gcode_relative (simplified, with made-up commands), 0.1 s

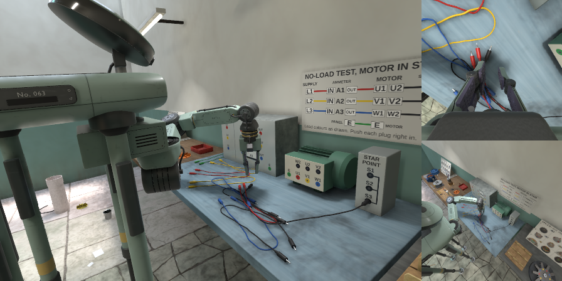R 617 31 96, 8 8 -99, 74 -67 1, 26. Base. Camera 39 -646 437, 49 84 -23, 85 -51 -8

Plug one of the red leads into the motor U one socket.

G91 G1 X-1.8 Y11.5 Z-4.0 A-0.1 B0.2 C1.2 S26.2
